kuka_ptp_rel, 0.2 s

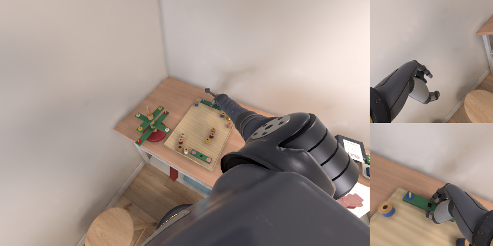R joints 24 38 -6 31 23 -24 60, 531 -656 24, 34 12 -93, 34 -94 0, 12, tips 15 31 123, 15 72 125, 6 44 71, -10 40 63, -21 39 57. L joints 61 109 -110 135 -21 -27 102, 341 405 256, 26 0 -97, -97 0 -26, 26, tips 15 -18 124, 15 -75 126, 7 -44 74, -10 -40 66, -22 -39 60. Torso joints 879. Base. Head -40 54. Camera 106 -47 781, 45 -38 -81, -64 -77 0

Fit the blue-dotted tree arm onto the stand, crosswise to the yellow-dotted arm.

R: PTP_REL {A1 -0.08, A2 0.06, A3 0.03, A4 0.17, A5 0.04, A6 -0.11, A7 0.02}
R: GRIP(0.0)
R: SET_middle({middle_x 0.0, middle_y 0.0, middle_z -1.2})
R: SET_ring({ring_x 0.0, ring_y 0.0, ring_z -1.3})
R: SET_little({little_x 0.2, little_y 0.0, little_z -1.1})
L: PTP_REL {A1 0.00, A2 0.02, A3 -0.01, A4 0.05, A5 -0.01, A6 -0.04, A7 -0.01}
